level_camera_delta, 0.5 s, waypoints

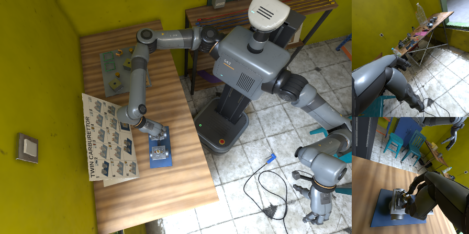R -129 945 313, 0 100 -1, 95 0 -32, 2, tips 17 33 108, 25 60 109, 6 44 75, -13 40 67. L 460 826 -20, -1 100 0, -16 0 99, 96, tips 17 13 122, 29 -106 123, 6 -107 125, -18 -107 121. Base. Camera 1064, -3 92 39, 100 3 0

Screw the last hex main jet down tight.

R503500502502395501499t499500500i500500500m500500500r500500500 L500500500 B500500500
